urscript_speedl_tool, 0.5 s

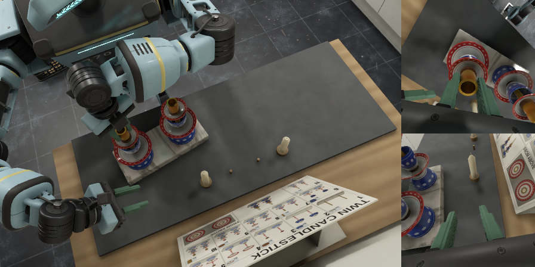R -224 785 205, 65 65 40, 53 0 -85, 39. L -260 704 355, 0 100 -1, 67 0 75, 28. Base. Camera 916, -7 90 44, 100 8 0

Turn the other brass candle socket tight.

speedl(in_tool([0.000, 0.000, 0.000, 0.00, 0.00, 0.00]), a=5) # right
rq_move(165) # right
speedl(in_tool([0.000, 0.000, 0.001, 0.01, 0.01, 2.24]), a=5) # left
rq_move(252) # left
set_base([0.000, 0.000, 0.000])
